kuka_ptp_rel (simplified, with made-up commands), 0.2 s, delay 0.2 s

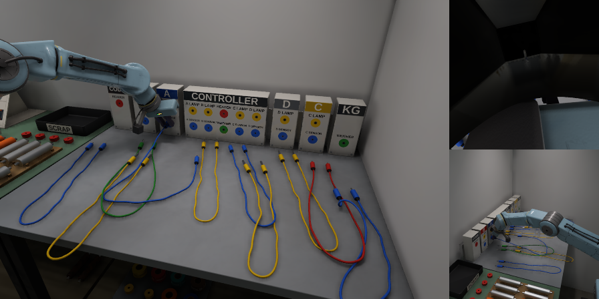R joints 8 69 -19 45 8 44 -35, 834 -215 872, 48 -20 -85, -3 -98 21, 19. Torso joints 493. Base. Camera 37 -613 1238, 86 21 -47, 24 -97 1

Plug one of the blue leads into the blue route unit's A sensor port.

PTP_REL {A1 -0.07, A2 -0.45, A3 0.05, A4 0.65, A5 0.04, A6 -0.25, A7 -0.04}
GRIP(26.7)
